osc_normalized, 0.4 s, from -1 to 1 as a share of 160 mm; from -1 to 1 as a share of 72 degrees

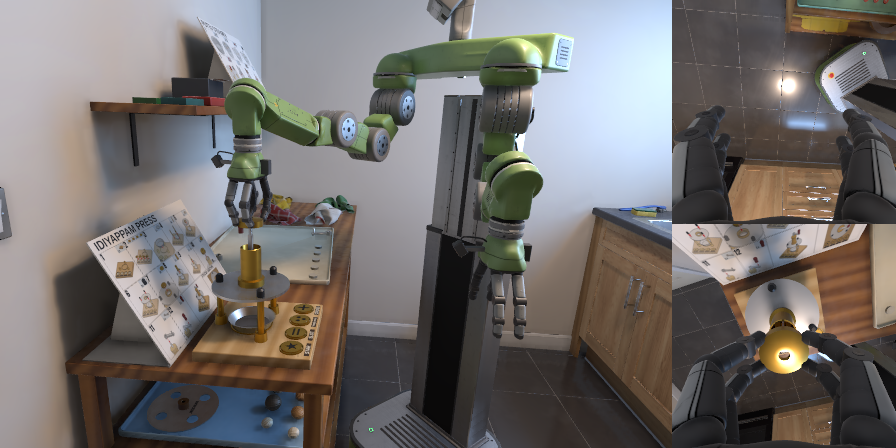R 649 -34 1140, -2 -1 -100, -82 -58 2, 38, tips 19 -27 146, 18 27 146, -18 28 146, -18 -28 146. L 358 411 1026, 0 0 -100, -61 -79 0, 126, tips 18 74 147, 18 -74 146, -18 -74 147, -18 74 147. Base. Camera 1027 808 1378, -57 -78 -26, -81 58 4

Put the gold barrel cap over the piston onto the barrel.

[0.000, 0.002, -0.195, 0.000, 0.000, 0.000, 0.64, 0.000, 0.000, 0.000, 0.000, 0.000, 0.000, 0.000, 0.000, 0.000, 0.000, 0.000, 0.000, 0.000, 0.000, 0.000, 0.000, 0.000, 0.000, -1.00, 0.000, 0.000, 0.000, 0.000, 0.000, 0.000, 0.000, 0.000, 0.000, 0.000, 0.000, 0.000, 0.000, 0.000, 0.000]
